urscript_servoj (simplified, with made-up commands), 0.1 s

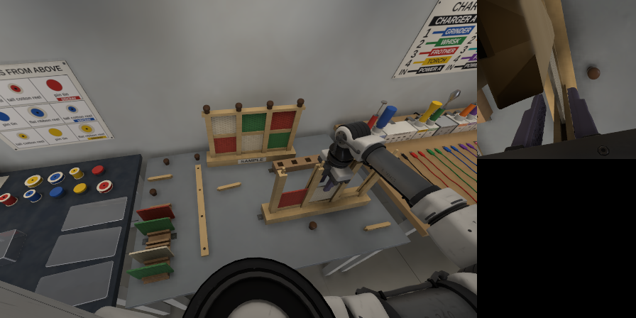R joints 74 89 -94 106 -91 87 -84, 696 -179 892, -1 0 -100, -90 -43 0, 28. Torso joints 664. Base. Head 14 48. Camera 247 19 1453, 65 16 -74, 24 -97 0
servoj([1.2945, 1.5592, -1.6336, 1.8421, -1.5956, 1.5179, -1.4664])
rq_move(191)
set_torso([0.664])
set_base([0.000, 0.000, 0.0000])
set_head([0.2428, 0.8369])

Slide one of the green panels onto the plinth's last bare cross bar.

servoj([1.2965, 1.6164, -1.5653, 1.8436, -1.5219, 1.5682, -1.4679])
